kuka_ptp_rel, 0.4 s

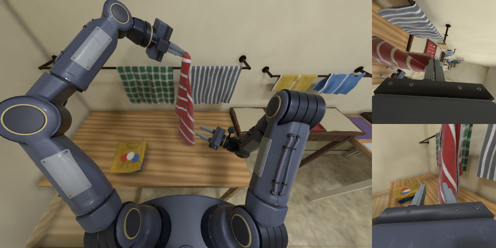R joints -6 41 -26 125 -75 -84 10, 457 -74 1076, 49 87 -1, 87 -49 0, 39. L joints 9 32 55 55 -13 63 51, 581 20 1415, 41 -76 -50, 16 -48 86, 2. Torso joints 585. Base. Head 0 49. Camera 51 0 1596, 66 0 -75, 0 -100 0

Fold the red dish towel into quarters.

R: PTP_REL {A1 -0.09, A2 0.20, A3 0.32, A4 0.57, A5 0.82, A6 -0.09, A7 -0.96}
L: PTP_REL {A1 -0.12, A2 -0.22, A3 -0.35, A4 0.20, A5 -0.24, A6 -0.47, A7 0.63}
L: GRIP(1.1)
